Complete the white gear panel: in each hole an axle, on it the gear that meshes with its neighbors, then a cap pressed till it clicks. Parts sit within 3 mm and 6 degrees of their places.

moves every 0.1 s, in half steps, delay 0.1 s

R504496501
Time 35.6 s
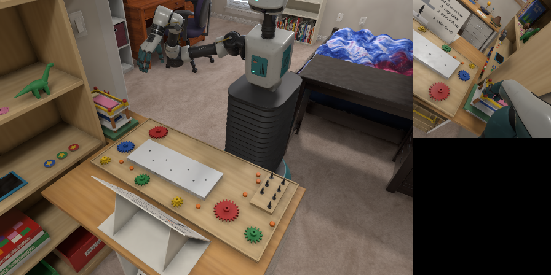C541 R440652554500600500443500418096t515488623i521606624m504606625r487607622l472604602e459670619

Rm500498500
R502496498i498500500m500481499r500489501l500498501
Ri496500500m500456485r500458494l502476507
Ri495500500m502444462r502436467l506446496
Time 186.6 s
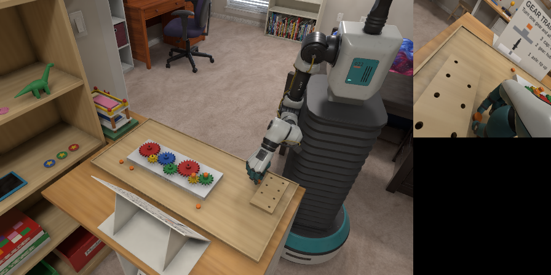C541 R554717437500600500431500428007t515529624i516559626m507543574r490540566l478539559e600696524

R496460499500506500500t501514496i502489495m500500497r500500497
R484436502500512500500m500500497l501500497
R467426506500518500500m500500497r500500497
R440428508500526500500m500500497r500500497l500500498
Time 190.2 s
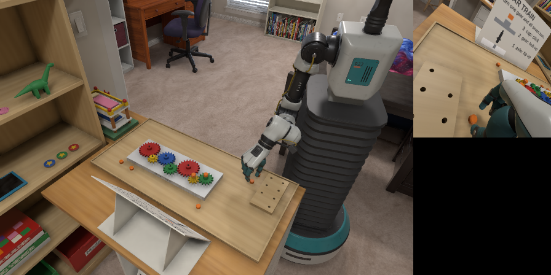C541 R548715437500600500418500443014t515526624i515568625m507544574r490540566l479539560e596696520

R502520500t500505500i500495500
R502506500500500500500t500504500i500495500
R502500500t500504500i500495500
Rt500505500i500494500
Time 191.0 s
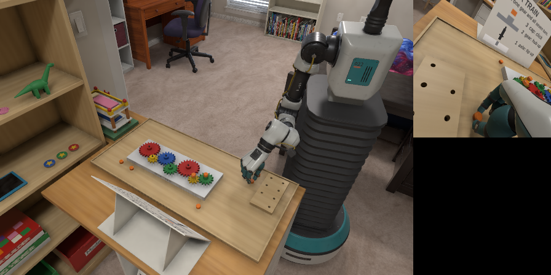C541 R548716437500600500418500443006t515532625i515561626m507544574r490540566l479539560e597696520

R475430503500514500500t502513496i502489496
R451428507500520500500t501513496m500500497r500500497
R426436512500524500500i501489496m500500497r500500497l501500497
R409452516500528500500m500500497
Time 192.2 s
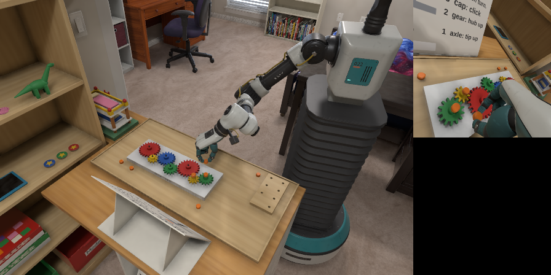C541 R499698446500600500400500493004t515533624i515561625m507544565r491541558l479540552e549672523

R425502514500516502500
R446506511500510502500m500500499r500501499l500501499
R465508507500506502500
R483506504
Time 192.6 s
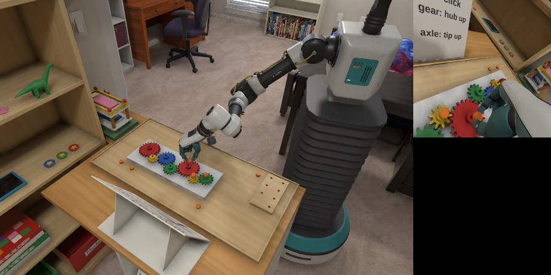C541 R484700449501600500400501503005t515533624i515561625m507545563r490541556l478541551e545667520

Rr500502499
hold
hold
hold
R506506501
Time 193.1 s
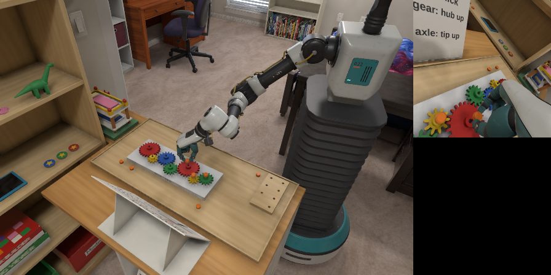C541 R483701449500600500400500504004t515533624i515561625m507545563r490543555l478542551e545668520

R508514501
R508516501
R504512501
R502512500
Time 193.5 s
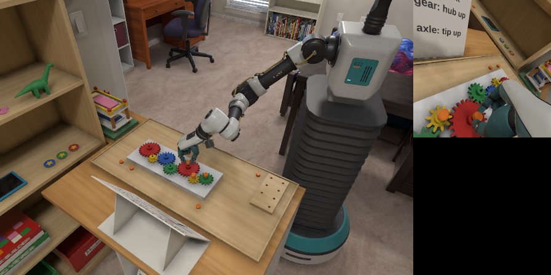C541 R484704449500600500400500504004t515533624i515561625m507545563r490543555l478542551e546669520

R502512502
R502506500
R502500500
hold
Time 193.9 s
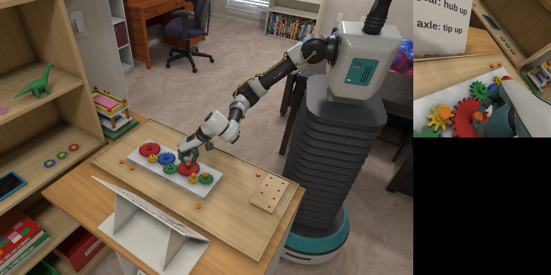C541 R483706449500600500400500504004t515533624i515561625m507545563r490543555l478542551e547670519

hold
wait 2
R502496502
hold
hold
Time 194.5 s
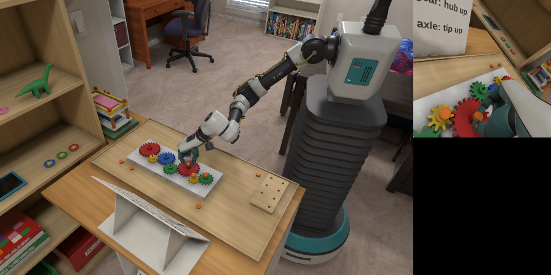C541 R483706449500600500400500504004t515533624i515561625m507545563r490543555l478542551e547670519

hold
Rt501506498i501494498
R502494500t499500500i500499500
Rt500498500i500502500
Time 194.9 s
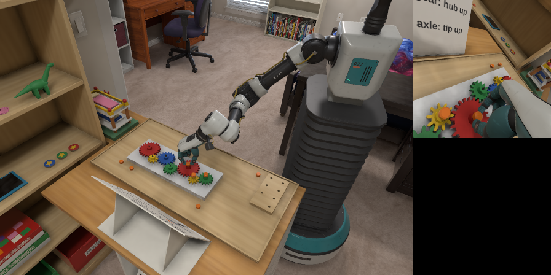C541 R483706449500600500400500504005t515533624i515561625m507545563r490543555l478542551e547670520

R504492501t500496500i500504500
R510482497500498500500t501491500i500509500m500500502r500499502l500499501
R521470495500496500500t500492500m500497504r500496504l500498505
R546470486500488500500m500499506r500499505l500499504
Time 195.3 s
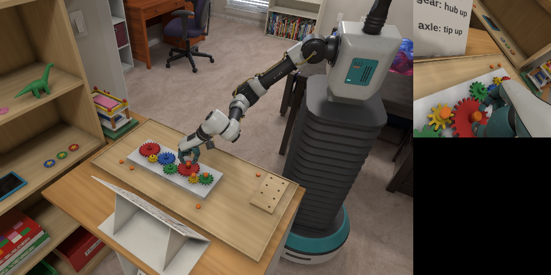C541 R484704449500600500400500503014t515527624i515567626m507545564r490543556l478541551e546670520

R574476478500482500500i500501500m499500506r500499503l501498504
R598484475500474500500m499500506r500500506l501499504
R608488476500466500500m500500505l501499504
R612494481500462498500m500500502
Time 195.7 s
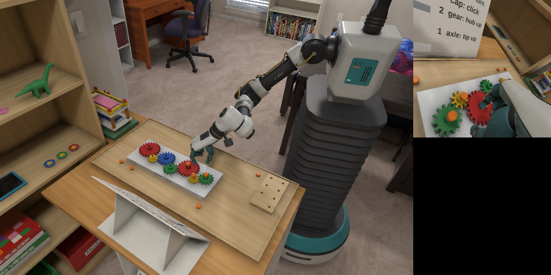C541 R500700444500600500401500489019t515523624i515571626m506543571r490540563l479539557e549672521

R607496486500462498500m500500502r500500502
R604498490500462500500l500500501
R605500496500460500500m500500502
R607500502500460498500
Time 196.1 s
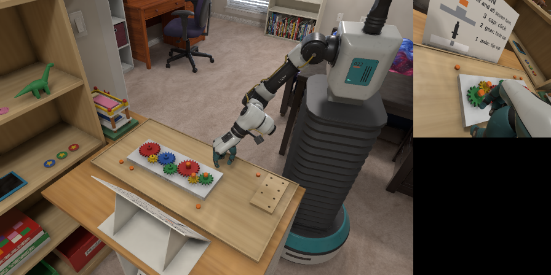C541 R524700441499600500409499459019t515523624i515571626m506543574r490540566l479539559e562682525

R606500506500460498500
R609508513500462500500
R607516517500466500500
R592528519500472498500
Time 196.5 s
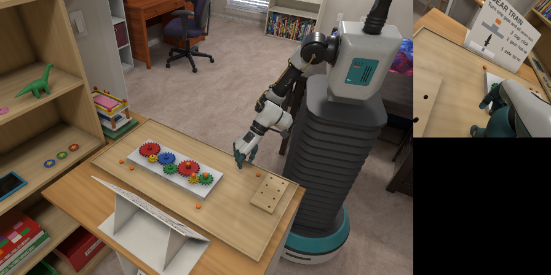C541 R545702444499600500422499437019t515523624i515571626m506543574r490540566l479539560e581692528

R574538516500478498500
R545542512502486500500
R522538505500492500500
R506524501500496500500
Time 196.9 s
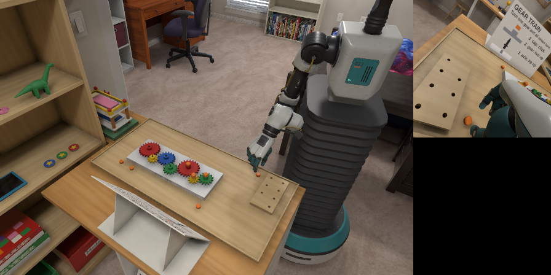C541 R555710446500600500430500428019t515523624i515571626m506543574r490540566l479539560e597695532

hold
hold
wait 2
R502498498
R502510498t500505500i500494500
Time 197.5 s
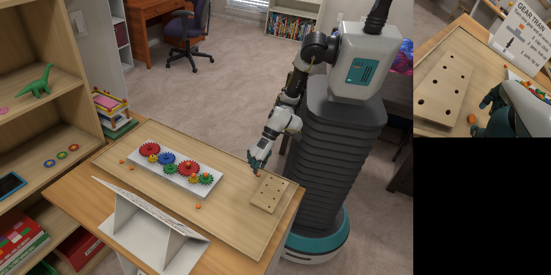C541 R555711446500600500431500428019t515523624i515571626m506543574r490540566l479539560e597694532

R500530498
R500536498i500494500
R502528498t500504500i500494500
R502512500t500504500i500494500
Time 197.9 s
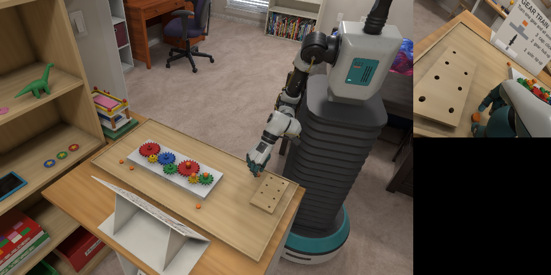C541 R555717446500600500431500428010t515528624i516564626m506543574r490540566l479539560e599694534

R502504500t500504500i501494500
R502500500t500504500i501493500
Rt500501500i501496499
R504490501t500505498i501492497m500500499r500500499l500500499
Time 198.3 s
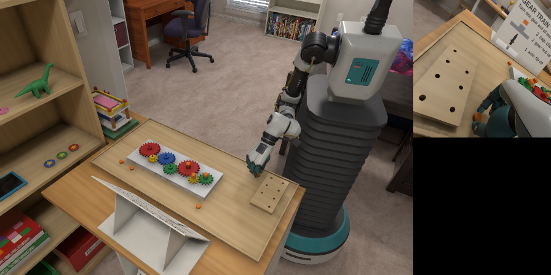C541 R555717446500600500431499428006t515530625i516560627m506543575r490540566l479539560e599694534

R504472501t501510497i502488495m500500497r500500497l501500497
R502450498t501513496
R500434498i501490497m500500497r500500497
R500432498m500500497r500500497l501500497
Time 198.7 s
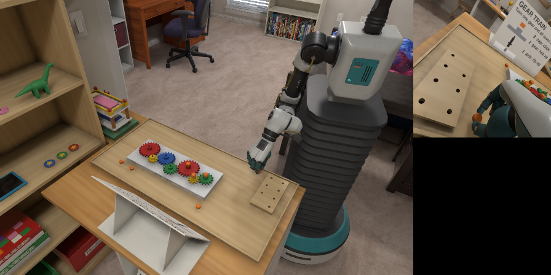C541 R555711446500600500431500428005t515530624i516558625m506543572r490540563l479539557e598694533

R502440498m500500497
R504460499i502488496m500500497r500500497
Rm500500497r500500497l500500498
R502494500
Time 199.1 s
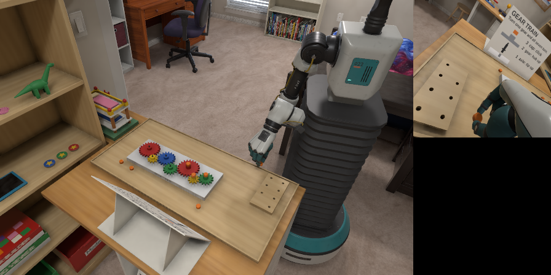C541 R555701446500600500431500428005t515531624i516559626m506544568r491540560l480539554e594695528

Rm500500497r499501498l500501498
hold
Rm500500497r499501498l500501499
hold
R502498498
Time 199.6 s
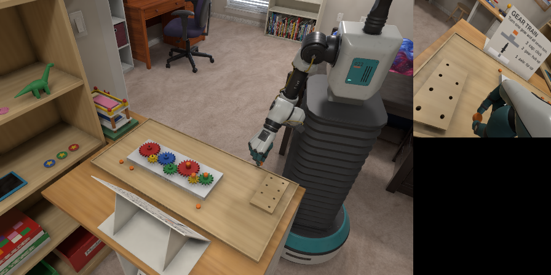C541 R555701446500600500431500428005t515531624i516559626m507544564r490541557l479540552e594695528

R503498496m500501498r500502499l500501499
hold
hold
hold
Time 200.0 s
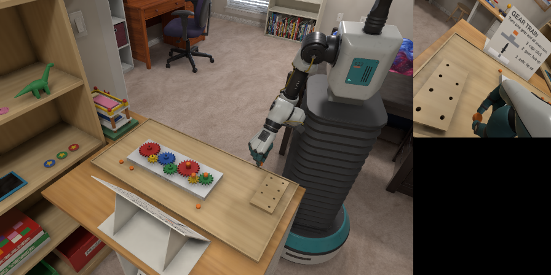C541 R555701446500600500431500428006t515531624i516559626m507545562r490543556l478541551e594695527

B500498500
B499493500
B497486500
B495479500
B494472500
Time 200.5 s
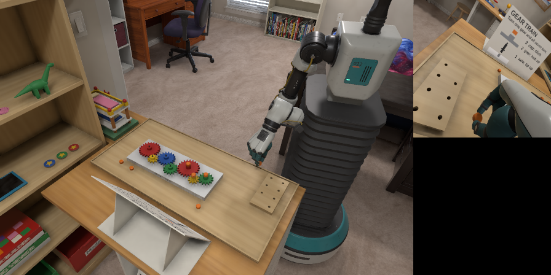C541 R553701446500600500431500428006t515531624i516559626m507545562r490543556l478541551e591695529

B493465500
B493460500
B492456500
B491453500
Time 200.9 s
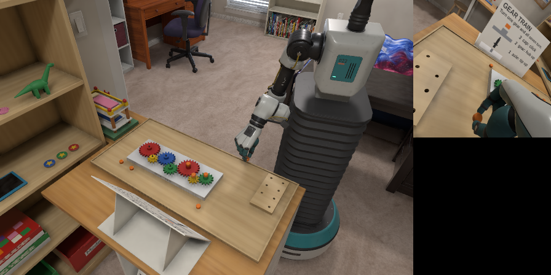C541 R541701453500600500431500428006t515531624i516559626m507545562r490543556l478541551e578695535

B490452500
B491452499
B491454499
B491456500
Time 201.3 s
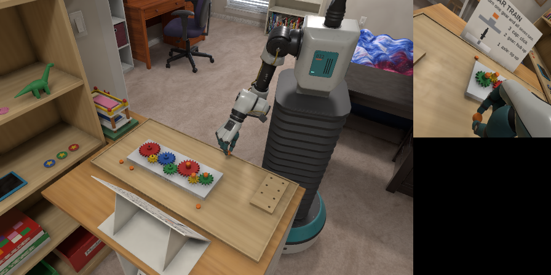C541 R522701463500600500431500428006t515531624i516559626m507545562r490543556l478541551e560695544

B492460500
B493464500
B494470500
B496477500
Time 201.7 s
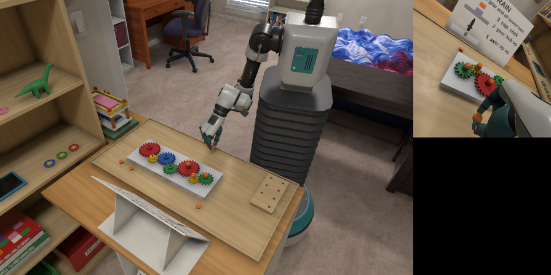C541 R506701471500600500431500428006t515531624i516559626m507545562r490543556l478541551e546695552

B497484500
B499492500
Rt502511497i502489496l500501500
hold
